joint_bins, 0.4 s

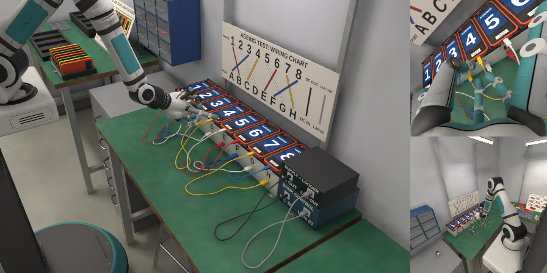R joints 29 37 124 141 39 14, 628 -200 147, 82 0 -58, -58 0 -82, 27, tips 0 -22 146, 113 -37 129, 13 17 146, -12 17 146, -113 -37 129. Torso joints 737. Base. Camera 35 -1236 861, 43 71 -57, 85 -52 -1

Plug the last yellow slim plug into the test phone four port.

137 107 142 100 120 145 47 128 128 128 128 128 128 128 129 128 128 128 128 128 128 128 128 128 128 128
